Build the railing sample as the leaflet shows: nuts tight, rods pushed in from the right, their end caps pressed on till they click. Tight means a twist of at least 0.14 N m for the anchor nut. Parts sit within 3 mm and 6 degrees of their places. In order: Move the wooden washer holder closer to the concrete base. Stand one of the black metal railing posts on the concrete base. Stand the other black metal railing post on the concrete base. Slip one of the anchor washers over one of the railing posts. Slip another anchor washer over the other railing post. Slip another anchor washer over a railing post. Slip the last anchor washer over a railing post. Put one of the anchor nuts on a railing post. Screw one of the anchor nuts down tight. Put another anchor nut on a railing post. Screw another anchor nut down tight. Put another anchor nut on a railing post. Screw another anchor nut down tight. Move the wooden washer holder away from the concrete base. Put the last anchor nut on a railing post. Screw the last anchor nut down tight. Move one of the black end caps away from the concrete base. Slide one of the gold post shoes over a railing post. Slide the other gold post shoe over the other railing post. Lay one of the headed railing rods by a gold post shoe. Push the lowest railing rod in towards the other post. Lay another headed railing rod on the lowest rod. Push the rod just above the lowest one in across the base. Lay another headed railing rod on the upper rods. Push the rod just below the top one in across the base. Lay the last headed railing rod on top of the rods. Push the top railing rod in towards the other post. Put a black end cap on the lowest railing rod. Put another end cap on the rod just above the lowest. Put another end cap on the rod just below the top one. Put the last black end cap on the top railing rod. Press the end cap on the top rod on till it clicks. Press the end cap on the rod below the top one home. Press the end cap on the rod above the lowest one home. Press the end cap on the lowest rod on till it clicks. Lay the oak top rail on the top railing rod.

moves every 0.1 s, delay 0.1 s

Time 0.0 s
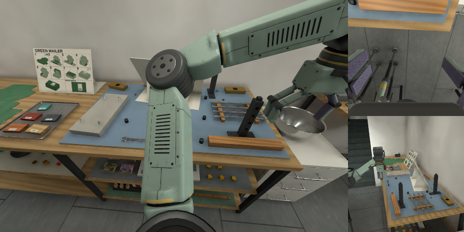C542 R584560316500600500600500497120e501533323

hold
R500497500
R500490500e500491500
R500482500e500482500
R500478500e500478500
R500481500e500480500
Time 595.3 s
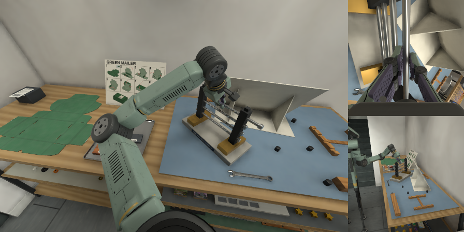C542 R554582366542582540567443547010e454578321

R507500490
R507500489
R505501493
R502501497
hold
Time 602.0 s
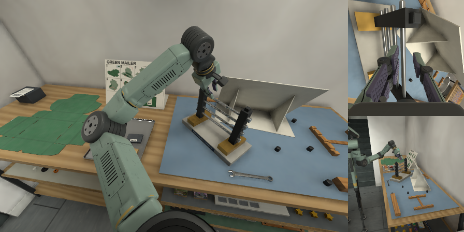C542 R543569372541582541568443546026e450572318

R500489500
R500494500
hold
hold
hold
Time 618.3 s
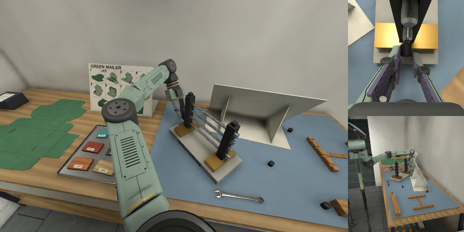C542 R513613383530585457419499442018e462567325

R493501509
R494506509
R496505505
R498502502
hold
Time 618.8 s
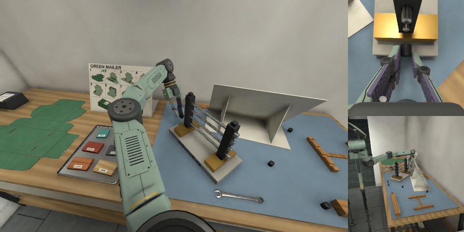C542 R510614386530585456419499442018e466568326

hold
R503497497501500501500
R506494493
R507494491
R506496492
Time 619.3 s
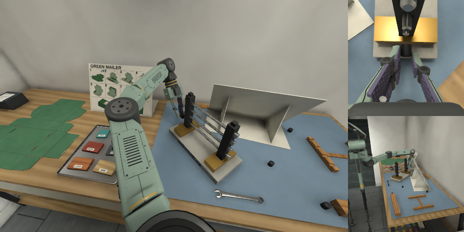C542 R511612385529586458419499442018e464567326

R503498495500500500500
hold
hold
R501500500
hold
hold
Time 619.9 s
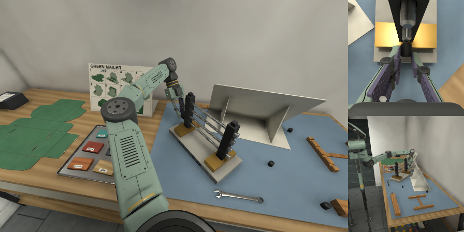C542 R512612383529586458419499442018e462566325

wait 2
R500500499
R501500498
R501500498
R501499498
R500500498
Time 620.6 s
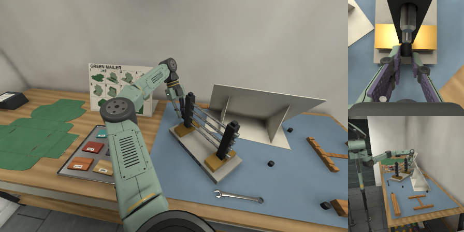C542 R513612382529586458419499442018e462566324

hold
R500501499
R501501500
R501500500
R501500500
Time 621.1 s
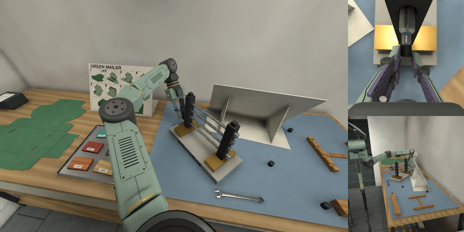C542 R513612382529586458419499442018e461566324

R501499499
R501500498
R501500498
R501500498
R501502499
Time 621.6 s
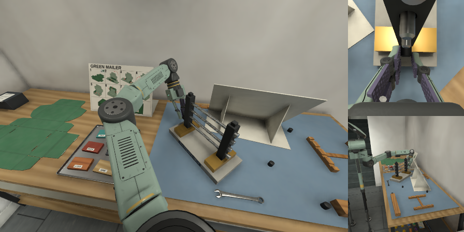C542 R514612381529586458419499442018e461566324

R500503500
R499503502
R497503504
R496503505
R496503505
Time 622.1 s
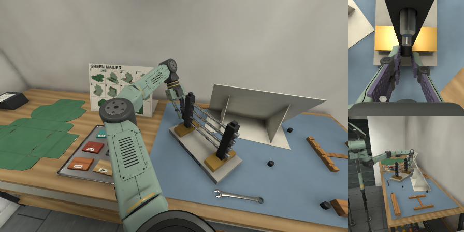C542 R513612382530585457419499442018e461566324

hold
hold
hold
R499501501
R499500500
R500500499
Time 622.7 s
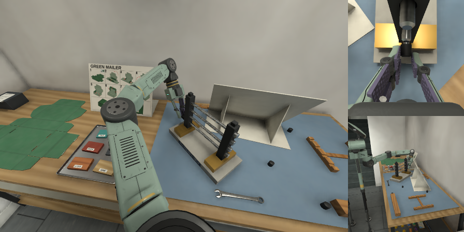C542 R513612383529585457419499442018e462566325

R501500498
hold
R501500499
R502500498
R502500498
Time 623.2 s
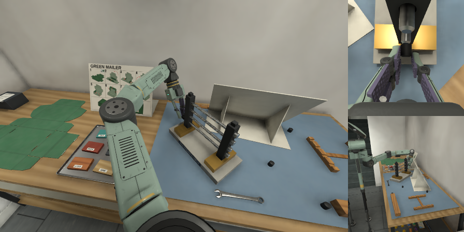C542 R513612382529586458419499442018e461566324

R501500498
R501500498
R501499498
R501499498
R501500499
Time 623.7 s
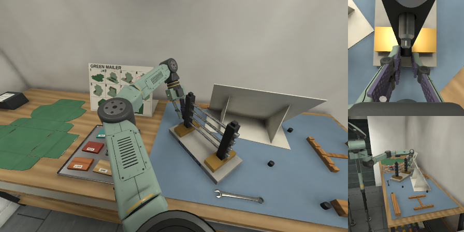C542 R514611380529586458419499442018e460566324

hold
hold
hold
R500500500500500500510
R500500500500500500509
hold
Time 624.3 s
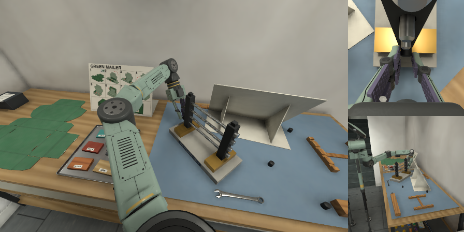C542 R514612380529586458419499442023e460566324

hold
hold
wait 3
R497495505
R493489510501500500504
R493480515504501499500
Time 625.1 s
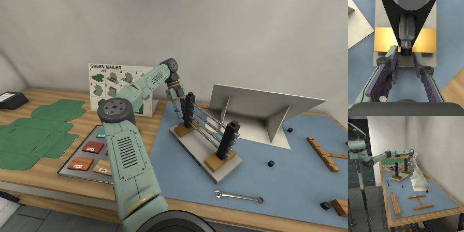C542 R513611381529586458419499442028e461565324

R495472516507502499500
R499463516512502499500
R502457515516502499500
R506452513518502499500
R510451509517501500500
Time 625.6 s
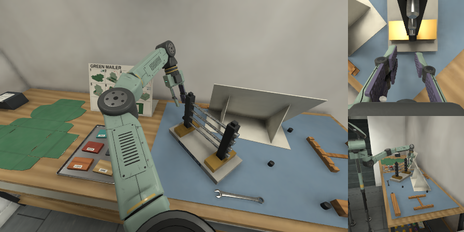C542 R512594390530591472417510445032e464556323

R514450503516501500500
R518452497514500500500
R523458489512499500500
R529463482512499501500e494481486
R533473475511499502500e493491490
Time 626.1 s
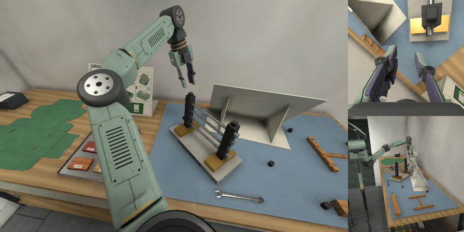C542 R520568390529596499416525451032e462540316

R536481469510498502500e493498495
R537491466508498502500e495505500
R537498465508498503500e499505502
R537505464507498504500e503500502
R536509464506498504500e508502506
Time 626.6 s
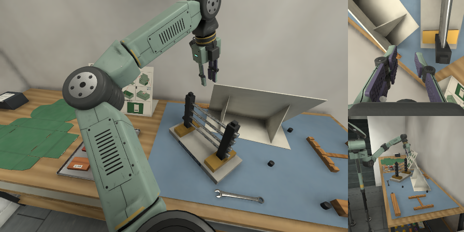C542 R540559373524595518417530453032e459539313

R536514464506498505500e512500508
R535517466506498505500e517501511
R534520467506499506500e523502513
R534522467506499507500e527497511
R534524468506499507500e533498513
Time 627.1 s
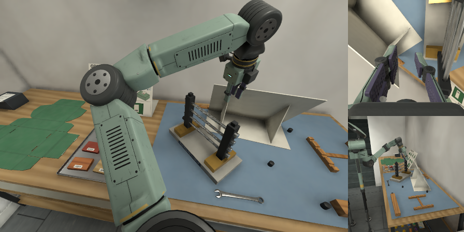C542 R559567354514594531416527454032e467539318

R533525469506500507500e538501515
R533528471507500508500e542497512
R532529472507501508500
R532530472508502509500e550492504
R532530473509502509500e556506508
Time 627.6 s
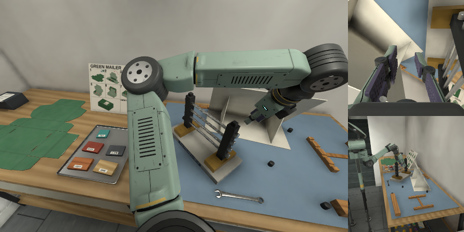C542 R577581337500590543412521457032e488537324

R532531474509503509500e559511507
R531533475510504509500e559506499
R531533476511505510500e561504493
R531534477512506510500
R528532480513506509500
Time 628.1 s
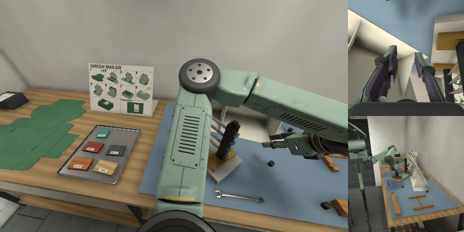C542 R595599323487579560407511465032e522539324

R527532481514506509500e558506479
R524528484513506508500
R521524486512506507500
R516519489509505505500
R511513493506504503500
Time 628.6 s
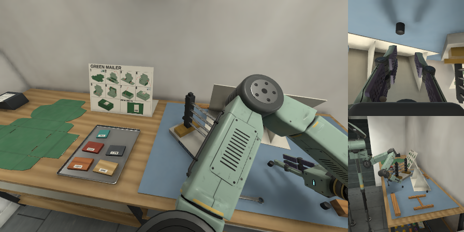C542 R608616314482558579403502477032e551545314

R506507496
R502503499501501501500
R500501500
hold
hold
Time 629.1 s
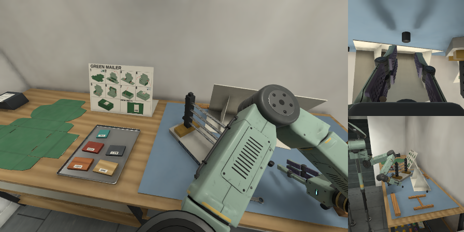C542 R612619312483553583402500481032e557548311

hold
R499503504
R498508508
R497513514
R496516517
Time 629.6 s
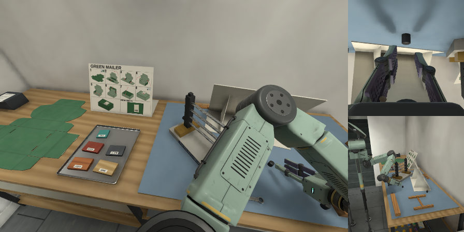C542 R611622314484553583402500481032e557549312

R496514516
R498511512
R499508508
R499506505
R499503503
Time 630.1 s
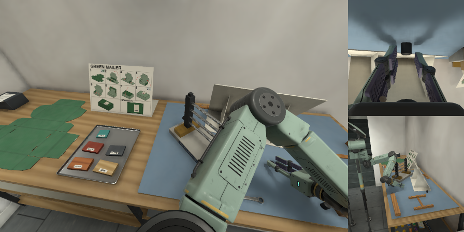C542 R610628321483553583402500481032e554552315

hold
hold
R500499500500500500468
hold
hold
hold
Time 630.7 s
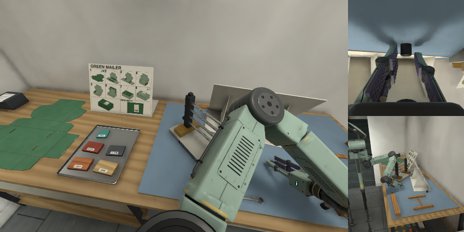C542 R609628321483553583402500481027e554552315

hold
hold
hold
hold
hold
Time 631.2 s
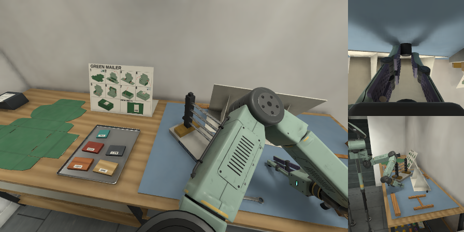C542 R609628321483553583402500481019e554552315

hold
R500492500
R499483500499501499500
R493476503495503498500
R487472506490506497500
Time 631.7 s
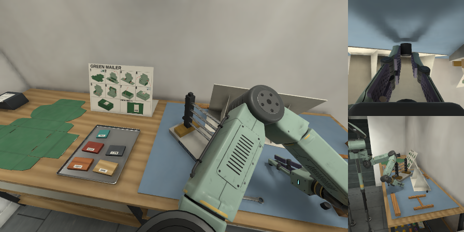C542 R609625321484554583402500481018e552550315

R482471509486507496500e445476518
R480473510485508495500e437490522
R478474511484508495500e432501523
R477473512484508495500e432512521
R475469514484507494500e430514516
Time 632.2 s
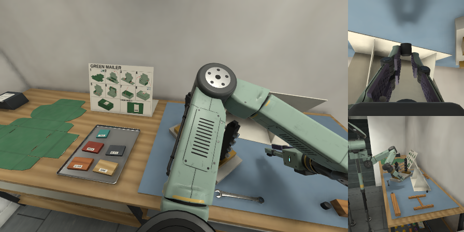C542 R601611325498571571400504493018e523541325

R472467517484506493500
R470467519484504493500
R469467520484503494500
R467466522484502494500
R466467524485501494500e455511492
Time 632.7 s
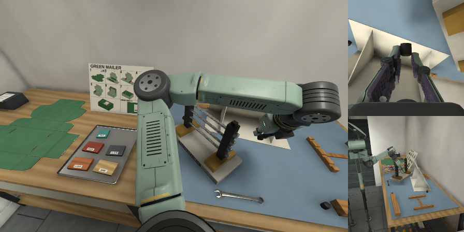C542 R584592335516589543402517502018e487548329

R465469526486500494500e461508490
R465471527487499494500
R464472530488498494500
R463474532489497494500
R464478532490496495500
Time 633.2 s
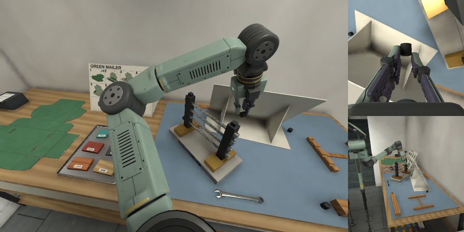C542 R565574349528594519404529495018e466553324

R464481533490495496500
R463485536490495496500e490499494
R464489537491495496500e492493493
R464493538491494497500
R464497538491494498500
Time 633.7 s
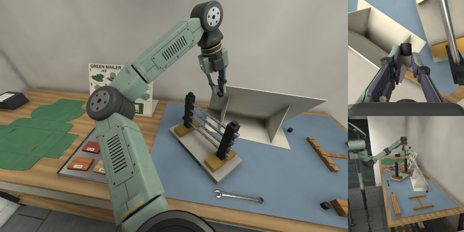C542 R545564368536593503409536481018e460554321

R464504539491494498500e507496503
R465511538490493499500e510495503
R465519536490493500500e513495505
R467527533490494501500e518501509
R470535526489494503500
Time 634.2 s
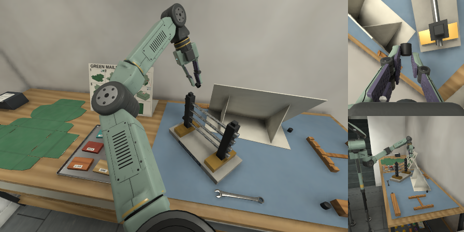C542 R525568389540591489413534464018e465552323

R474543516487494504500
R480548503486495505500e508514508
R485549493486495507500e499512503
R490542485486496507500e495511501
R493536481487497507500e493509499
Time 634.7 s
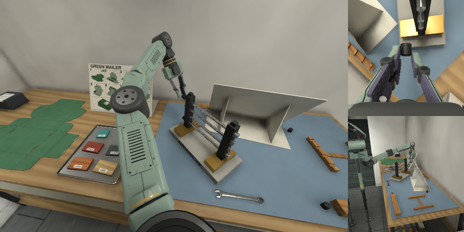C542 R512591395536588470416517448018e471558327

R496524484490498505500e495503498
R498516488493498504500
R499508494496499502500
R499504497
R500501499499500500500
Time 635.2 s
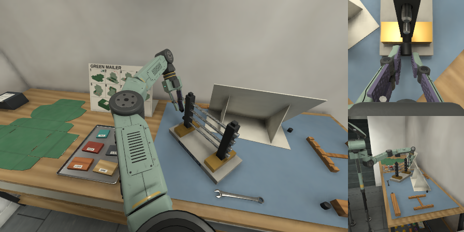C542 R509603387530585457418501443018e468561327

hold
hold
hold
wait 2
R502497498
R503494495
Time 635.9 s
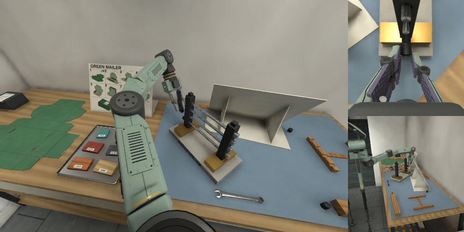C542 R509604387530585456418500443018e469562327

R504494494501500501500
R504496494
R503498496
R501500498
hold
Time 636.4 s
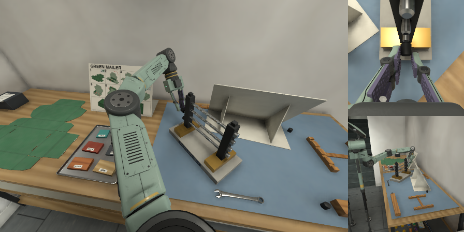C542 R511601384529585457418500443018e466560325

hold
hold
R502500499
R503499498
R502499498
R501499498
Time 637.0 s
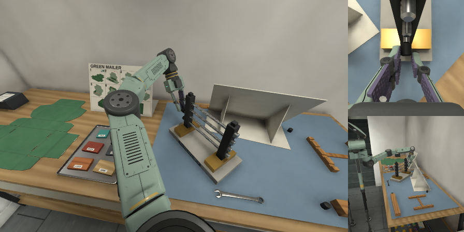C542 R512601384529585457418500443018e465560325

R500500499
R500501499
hold
R501501500
R501500500
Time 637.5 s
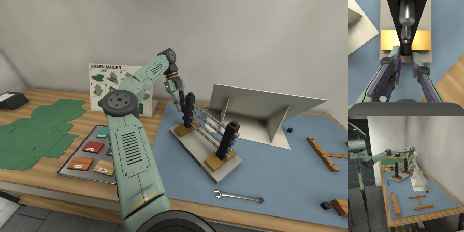C542 R512602383530585457418500443018e465560325

R502500499
hold
R501500498
R501500497
R501500497
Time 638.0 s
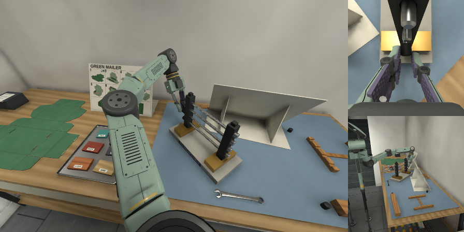C542 R513602383529585457418500443018e464560324

R501501499
R500503500
hold
R499503501
R499503502
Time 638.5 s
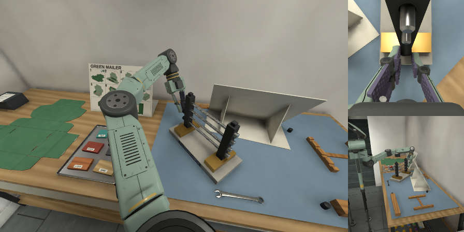C542 R513602382530585457418500443018e464560324

hold
hold
R499501502
R499500502
R500499500
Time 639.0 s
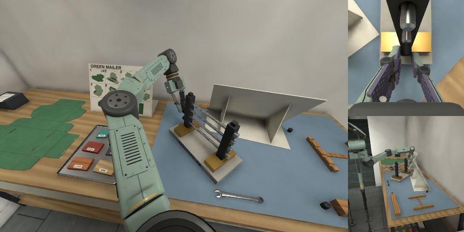C542 R513602382530585456418500443018e464560325

R501499499
R501500498
R501500498
R502500498
hold
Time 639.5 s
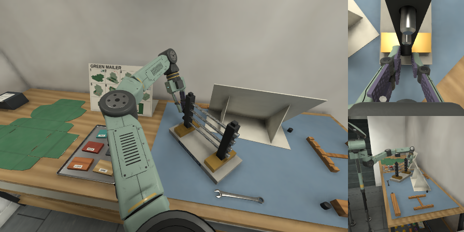C542 R513601382530585457418500443018e464559324

R501500498
R501500498
R501499498
R502499498
hold
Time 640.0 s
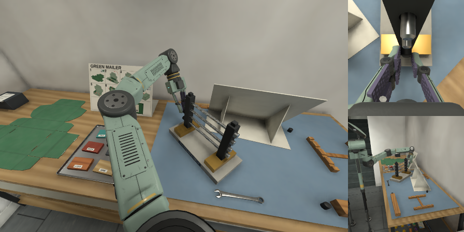C542 R514601381530585457418500443018e463559324

hold
hold
R500500500500500499510
R500500500500500499509
hold
hold
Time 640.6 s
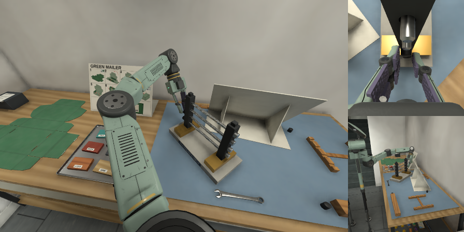C542 R514601380530585457418501443025e462559323

hold
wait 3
R496495505
R494489511500499500504
R499482518502499499500
R506476523505498498500
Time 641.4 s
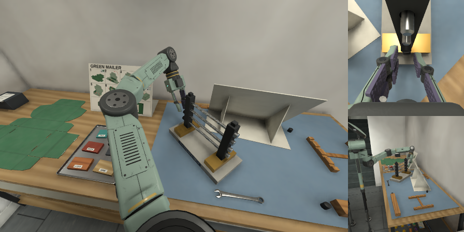C542 R513599383531585457418501443028e465559324

R517471525508497497500
R527467526511497496500
R535467524512497495500
R541468521512497495500
R545471517511497495500
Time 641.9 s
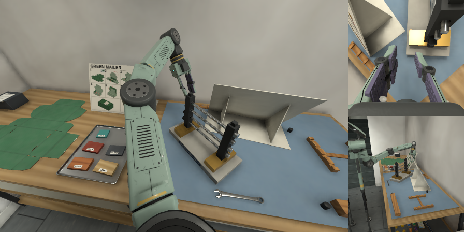C542 R523583396538588472421515440032e479552328

R547474512511498495500
R549476508511498495500
R550477505511499495500
R550480503510499495500
R552481501510499495500
